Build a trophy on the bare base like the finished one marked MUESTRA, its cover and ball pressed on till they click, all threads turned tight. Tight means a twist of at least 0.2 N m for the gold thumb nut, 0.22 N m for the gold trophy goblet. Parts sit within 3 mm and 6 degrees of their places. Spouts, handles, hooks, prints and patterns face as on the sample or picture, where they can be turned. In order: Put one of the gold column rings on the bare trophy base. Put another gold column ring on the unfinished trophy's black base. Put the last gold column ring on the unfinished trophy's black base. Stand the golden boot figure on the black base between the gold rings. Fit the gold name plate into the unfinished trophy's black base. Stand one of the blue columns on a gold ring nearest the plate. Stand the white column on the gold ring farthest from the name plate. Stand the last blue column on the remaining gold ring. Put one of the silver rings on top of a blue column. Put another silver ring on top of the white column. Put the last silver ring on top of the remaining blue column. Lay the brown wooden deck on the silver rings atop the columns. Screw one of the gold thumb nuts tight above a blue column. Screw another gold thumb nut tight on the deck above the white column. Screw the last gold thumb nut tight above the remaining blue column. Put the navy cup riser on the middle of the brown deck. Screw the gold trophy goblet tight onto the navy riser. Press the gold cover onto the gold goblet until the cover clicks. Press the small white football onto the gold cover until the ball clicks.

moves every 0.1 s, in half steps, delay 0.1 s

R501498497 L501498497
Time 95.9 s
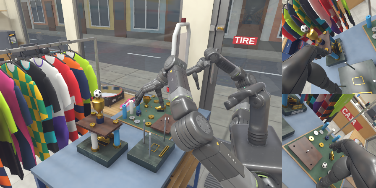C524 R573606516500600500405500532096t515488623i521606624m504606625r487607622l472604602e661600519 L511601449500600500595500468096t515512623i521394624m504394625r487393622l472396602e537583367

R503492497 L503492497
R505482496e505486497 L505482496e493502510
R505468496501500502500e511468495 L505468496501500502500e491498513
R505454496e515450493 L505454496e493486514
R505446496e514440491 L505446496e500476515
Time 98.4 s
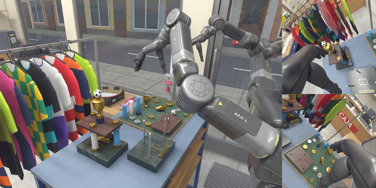C524 R573563517499600500405500532096t515488623i521606624m504606625r487607622l472604602e666549514 L511558449500600499595500468096t515512623i521394624m504394625r487393622l472396602e539557378

hold
hold
B499496507
B498487521
B497475540
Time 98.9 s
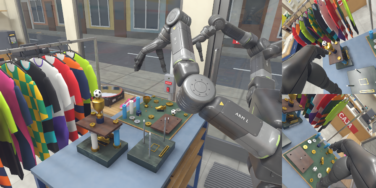C524 R571563516499600500405499530096t515488623i521606624m504606625r487607622l472604602e665549517 L511558447500600500595500470096t515512623i521394624m504394625r487393622l472396602e541557378

B496465555
B496459564
B496456569
B496457568
B496461562
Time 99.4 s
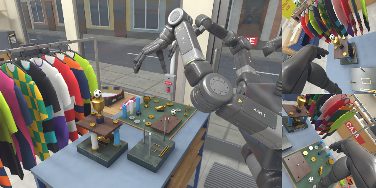C524 R554563522499600500400499508096t515488623i521606624m504606625r487607622l472604602e644549542 L511558441500600499600500492096t515512623i521394624m504394625r487393622l472396602e554557379

B497470548
R499496487502500499500 B498481532
R499496489 B499492514
hold
hold
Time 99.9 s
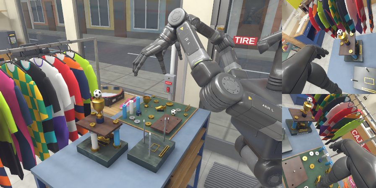C524 R544563521500600500400500498096t515488623i521606624m504606625r487607622l472604602e633548550 L510558436500600500600500502096t515512623i521394624m504394625r487393622l472396602e560557379

hold
hold
hold
hold
hold
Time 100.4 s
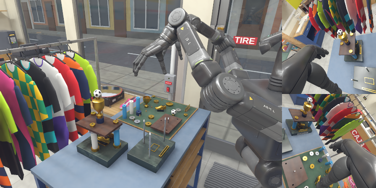C524 R545563522500600500400500498096t515488623i521606624m504606625r487607622l472604602e633549551 L510558437500600500600500502096t515512623i521394624m504394625r487393622l472396602e560557380

hold
L502498495
R501498497i499500500m500493500r500499500
Ri497500500m500467494r500480501l501492504
Ri495500500m501445473r501448487l503463506
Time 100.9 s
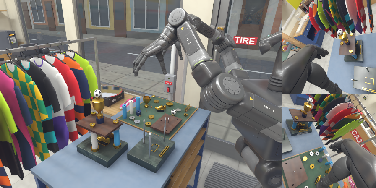C524 R545563521500600500400500498096t515488623i520606624m504593625r487600622l472602603e633549551 L510558437500600500600500502096t515512623i521394624m504394625r487393622l472396602e560557380

Rm502451457r502439457l507440486
Ri497500500m502475462r502461448l506449460
Rm501493480r502488463l506477456
Rm500498493r501499489l501497473
Rm500499495r500500498l500500490
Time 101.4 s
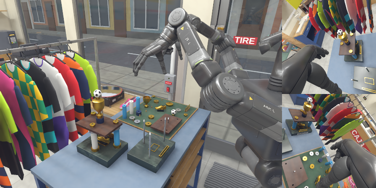C524 R545563521500600500400500498072t515488623i515605624m506544578r490540569l479539564e633549551 L510558437500600500600500502096t515512623i521394624m504394625r487393622l472396602e560557380

R502498499m500500496r500500498l500500496
R501500502
R500502509498504501500r500500498
R498508521498506501500r500500498
R498516534497510503500e511518510
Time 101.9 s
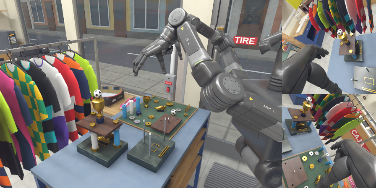C524 R544564523499600499400499500072t515488623i515605624m506544574r490540567l479539560e633550551 L510558437500600500600500502096t515512623i521394624m504394625r487393622l472396602e560557380

R495526546497512503500e515524513
R495534555497514503500e516530517
R492544563495516503500e514538520
R492552568495516503500e514544520
R488564569495518503500e512550521
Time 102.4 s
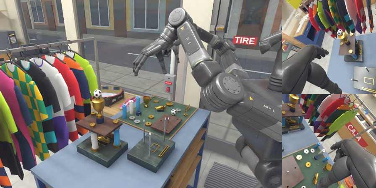C524 R542573537497600495401497512072t515488623i515605624m506544574r490540566l479539560e637558555 L510558437500600500600500502096t515512623i521394624m504394625r487393622l472396602e560557380

R487574568496516502500e507552521
R485582562496514500500e506558522
R483592554496512500500
R481598544497510499500e496564520
R477602531499508498500e488560517
